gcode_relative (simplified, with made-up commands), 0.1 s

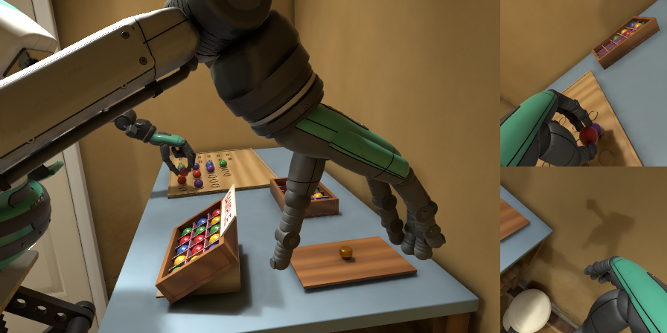R 518 -377 217, 0 0 -100, 100 0 0, 96, tips 15 -12 123, 21 106 124, 4 106 125, -13 107 122, -28 104 102. L 403 434 78, 24 -1 -97, -97 4 -24, 22, tips 15 -28 125, 24 -65 125, 7 -66 125, -10 -40 61, -21 -40 55. Base. Camera 379 -637 377, 21 94 -28, 97 -23 -5

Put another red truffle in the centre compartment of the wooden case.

T2 G91 G1 X18.6 Y-12.5 Z3.5 A0.0 B0.0 C0.0 S7.1
